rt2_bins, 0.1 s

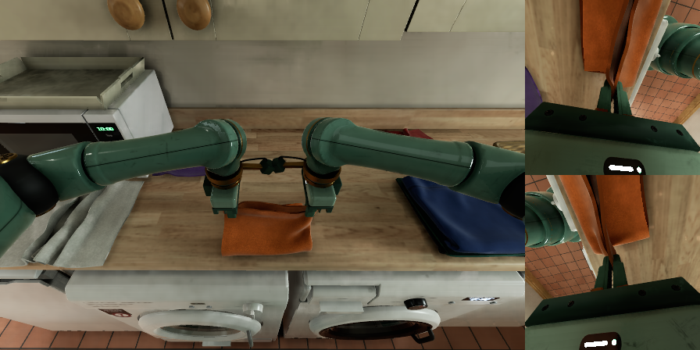R 424 -112 1033, 3 0 -100, 100 0 3, 5. L 422 73 1032, 4 0 -100, -100 0 -4, 7. Base. Head 0 46. Camera 120 0 1465, 70 0 -72, 0 -100 0

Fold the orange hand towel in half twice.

0 135 128 125 128 133 128 254 135 128 126 127 132 128 238 128 128 128 128 128
